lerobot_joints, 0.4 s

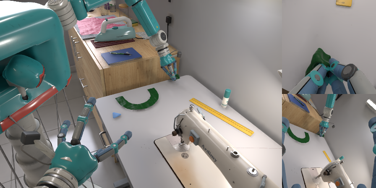R joints 37 26 -12 95 115 -78 32, 440 -77 1065, -19 98 -7, 98 19 2, 126, tips 0 -73 123, 72 0 123, 0 72 123, -72 0 123. L joints 90 92 -145 91 14 12 -140, 419 591 824, 51 -13 -85, 40 -84 36, 0, tips 0 5 125, 7 0 128, 0 -7 128, -6 0 128. Torso joints 440. Camera 668 -322 1394, -35 73 -59, 90 43 0
{"right_j1.pos": 37.2, "right_j2.pos": 26.3, "right_j3.pos": -12.3, "right_j4.pos": 95.0, "right_j5.pos": 115.3, "right_j6.pos": -77.6, "right_j7.pos": 31.7, "right_grip.pos": 100, "right_thumb_x.pos": 0.0, "right_thumb_y.pos": -72.5, "right_thumb_z.pos": 123.2, "right_index_x.pos": 72.4, "right_index_y.pos": 0.0, "right_index_z.pos": 123.3, "right_middle_x.pos": 0.0, "right_middle_y.pos": 72.4, "right_middle_z.pos": 123.3, "right_ring_x.pos": -72.4, "right_ring_y.pos": 0.0, "right_ring_z.pos": 123.3, "left_j1.pos": 90.5, "left_j2.pos": 91.9, "left_j3.pos": -144.9, "left_j4.pos": 90.6, "left_j5.pos": 14.4, "left_j6.pos": 12.2, "left_j7.pos": -140.3, "left_grip.pos": 0, "left_thumb_x.pos": 0.0, "left_thumb_y.pos": 5.2, "left_thumb_z.pos": 125.4, "left_index_x.pos": 6.7, "left_index_y.pos": 0.0, "left_index_z.pos": 128.0, "left_middle_x.pos": 0.0, "left_middle_y.pos": -6.7, "left_middle_z.pos": 128.0, "left_ring_x.pos": -6.0, "left_ring_y.pos": 0.0, "left_ring_z.pos": 127.8, "t1.pos": 440.4}

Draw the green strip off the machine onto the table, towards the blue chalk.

{"right_j1.pos": 37.2, "right_j2.pos": 26.4, "right_j3.pos": -12.2, "right_j4.pos": 95.0, "right_j5.pos": 115.3, "right_j6.pos": -77.6, "right_j7.pos": 31.8, "right_grip.pos": 100, "right_thumb_x.pos": 0.0, "right_thumb_y.pos": -72.5, "right_thumb_z.pos": 123.2, "right_index_x.pos": 72.3, "right_index_y.pos": 0.0, "right_index_z.pos": 123.3, "right_middle_x.pos": 0.0, "right_middle_y.pos": 72.3, "right_middle_z.pos": 123.3, "right_ring_x.pos": -72.3, "right_ring_y.pos": 0.0, "right_ring_z.pos": 123.3, "left_j1.pos": 92.2, "left_j2.pos": 92.8, "left_j3.pos": -145.5, "left_j4.pos": 90.8, "left_j5.pos": 13.4, "left_j6.pos": 13.2, "left_j7.pos": -140.1, "left_grip.pos": 0, "left_thumb_x.pos": 0.0, "left_thumb_y.pos": -16.7, "left_thumb_z.pos": 111.1, "left_index_x.pos": -27.7, "left_index_y.pos": 0.0, "left_index_z.pos": 106.1, "left_middle_x.pos": 0.0, "left_middle_y.pos": 27.5, "left_middle_z.pos": 106.3, "left_ring_x.pos": 27.3, "left_ring_y.pos": 0.0, "left_ring_z.pos": 106.3, "t1.pos": 440.4}
